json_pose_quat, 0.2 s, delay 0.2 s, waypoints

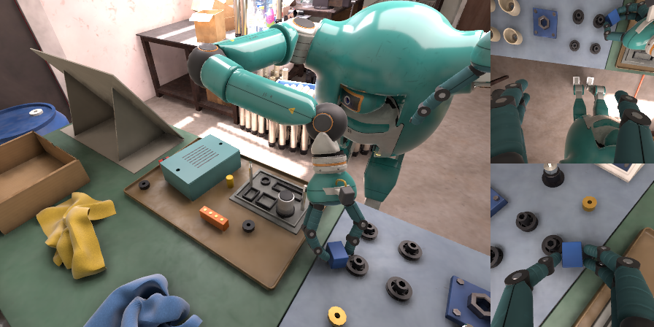R 553 53 27, 45 35 -82, 62 -78 0, 33, tips 0 -25 146, 12 25 146, -12 24 147. L 394 180 241, 0 0 -100, 0 -100 0, 126, tips 0 75 145, 12 -74 147, -12 -74 147. Base. Camera 873 73 477, -64 -43 -64, -52 85 -5
{"right": {"position": [0.553, 0.053, 0.027], "rotation": [0.097, -0.901, -0.314, -0.283], "gripper": 0.033, "thumb": [0.000, -0.025, 0.146], "index": [0.012, 0.025, 0.146], "middle": [-0.012, 0.024, 0.147]}, "left": {"position": [0.394, 0.180, 0.241], "rotation": [0.001, 1.000, 0.000, 0.000], "gripper": 0.126, "thumb": [0.000, 0.075, 0.145], "index": [0.012, -0.074, 0.147], "middle": [-0.012, -0.074, 0.147]}, "base": [0.000, 0.000, 0.000]}

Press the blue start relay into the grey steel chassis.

{"right": {"position": [0.553, 0.053, 0.028], "rotation": [0.096, -0.902, -0.311, -0.283], "gripper": 0.011, "thumb": [0.000, -0.015, 0.143], "index": [0.012, 0.018, 0.145], "middle": [-0.012, 0.017, 0.145]}}
